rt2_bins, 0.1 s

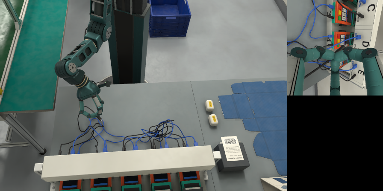R 510 126 190, 51 55 -66, 82 -10 56, 2, tips 0 -10 137, 6 3 133, -9 5 137. Base. Camera 868 428 1086, -50 -15 -85, -35 94 4

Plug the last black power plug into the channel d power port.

0 137 129 131 130 133 115 255 128 128 128 128 128 128 128 128 128 128 128 128
